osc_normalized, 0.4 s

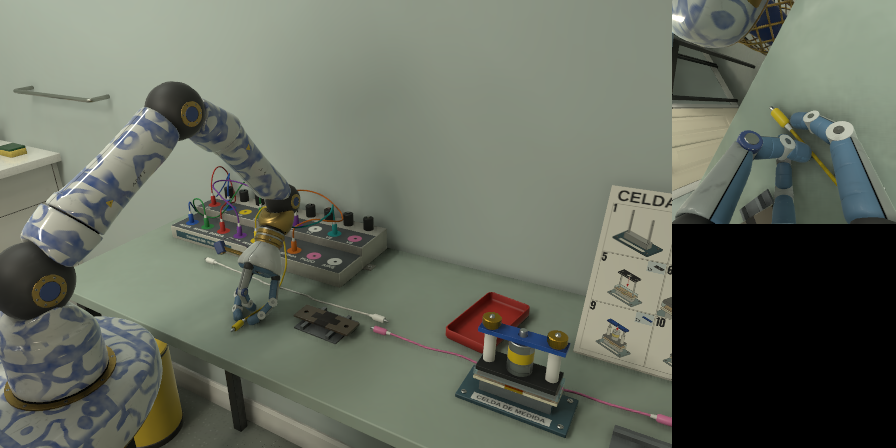R 389 -70 19, -70 -8 -71, 71 6 -70, 22, tips 0 21 119, 15 8 147, -16 9 147. Base. Camera -262 -752 626, 75 52 -41, 55 -83 -5

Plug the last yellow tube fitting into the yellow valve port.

[0.000, 0.000, 0.000, 0.000, 0.000, 0.000, 0.91, 0.000, 0.000, 0.000, -0.119, -0.110, -0.089, 0.114, -0.104, -0.090, 0.000, 0.000, 0.000]
